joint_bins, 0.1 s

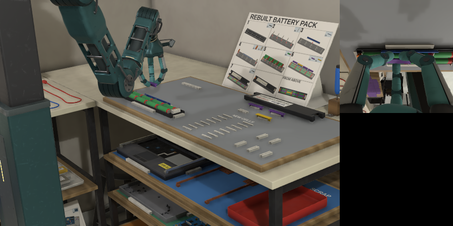R joints -27 22 112 20 -98 157, 450 230 88, 0 0 -100, -52 -86 0, 15, tips 0 -15 152, 13 7 151, -16 9 152. Torso joints 671. Base. Camera -549 -1343 594, 53 79 -32, 81 -58 -6

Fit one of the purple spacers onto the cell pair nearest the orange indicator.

118 128 123 122 135 134 1 128 128 128 128 128 128 128 128 128 128 128 128 128
